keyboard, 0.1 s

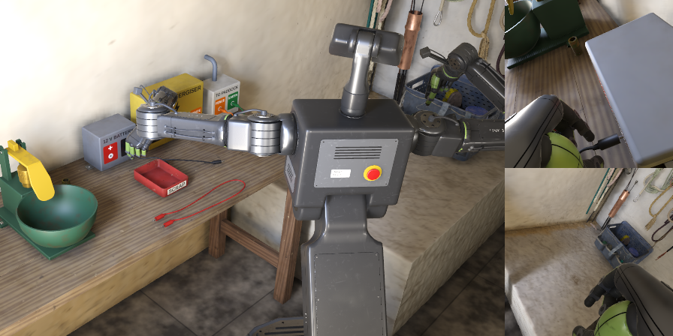R 621 860 1781, -17 99 3, 17 0 99, 15, tips 15 26 124, 15 69 125, 6 43 74, -10 40 66, -21 39 60. L -299 1130 1773, -10 95 28, 59 -17 79, 10, tips 15 -29 124, 15 -64 125, 6 -44 67, -10 -42 59, -21 -40 54. Base. Camera 1181, 4 55 84, 100 -8 0

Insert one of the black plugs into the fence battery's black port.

R> x1 L> d1 x1
